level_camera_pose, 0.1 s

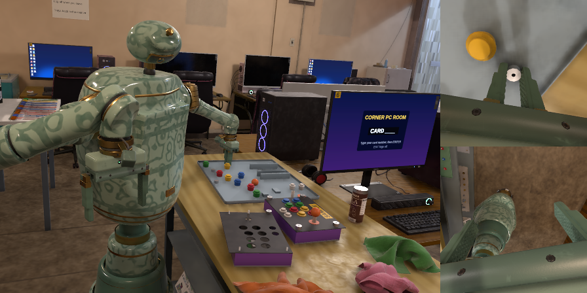R -191 352 731, 1 100 1, -73 1 -68, 110. L 83 601 1845, 0 100 0, -50 0 87, 19. Base. Camera 1463, 2 27 96, 100 -7 0
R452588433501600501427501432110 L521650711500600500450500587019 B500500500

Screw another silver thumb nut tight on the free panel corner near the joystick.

L521645711500600500450500587000
